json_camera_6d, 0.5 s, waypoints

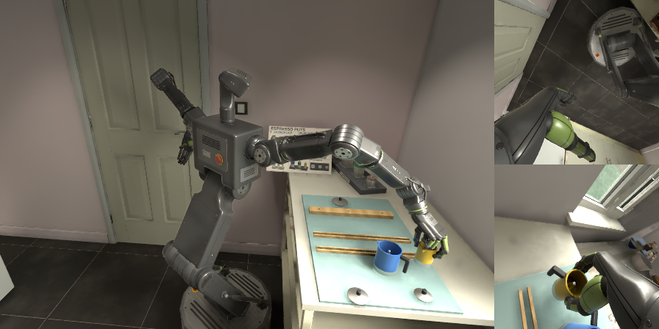R 617 289 990, -2 91 42, 60 35 -72, 47, tips 15 16 124, 24 78 125, 6 78 125, -10 43 56, -22 42 51. L -354 -50 1571, -37 63 -68, 5 -72 -70, 96, tips 15 12 123, 21 -106 124, 4 -106 125, -13 -107 122, -28 -104 102. Base. Camera 785, 2 -91 -42
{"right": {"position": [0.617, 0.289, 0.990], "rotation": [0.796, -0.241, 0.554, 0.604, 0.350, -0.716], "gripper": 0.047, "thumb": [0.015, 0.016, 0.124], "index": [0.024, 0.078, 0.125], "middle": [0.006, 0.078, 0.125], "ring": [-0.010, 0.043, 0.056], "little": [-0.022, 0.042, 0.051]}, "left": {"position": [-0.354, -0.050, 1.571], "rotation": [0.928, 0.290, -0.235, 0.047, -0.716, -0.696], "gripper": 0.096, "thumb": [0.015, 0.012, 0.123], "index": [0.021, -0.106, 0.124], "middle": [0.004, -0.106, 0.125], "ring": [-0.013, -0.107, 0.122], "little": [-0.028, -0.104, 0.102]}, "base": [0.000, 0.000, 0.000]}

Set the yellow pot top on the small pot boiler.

{"right": {"position": [0.618, 0.272, 1.009], "rotation": [0.534, -0.357, 0.767, 0.846, 0.243, -0.475], "gripper": 0.032, "thumb": [0.016, 0.031, 0.122], "index": [0.023, 0.069, 0.125], "middle": [0.006, 0.072, 0.123], "ring": [-0.010, 0.043, 0.056], "little": [-0.021, 0.041, 0.052]}, "left": {"position": [-0.354, -0.050, 1.571], "rotation": [0.928, 0.289, -0.235, 0.047, -0.717, -0.695], "gripper": 0.096, "thumb": [0.015, 0.012, 0.123], "index": [0.021, -0.106, 0.124], "middle": [0.004, -0.106, 0.125], "ring": [-0.013, -0.107, 0.122], "little": [-0.028, -0.104, 0.102]}, "base": [0.000, 0.000, 0.000]}
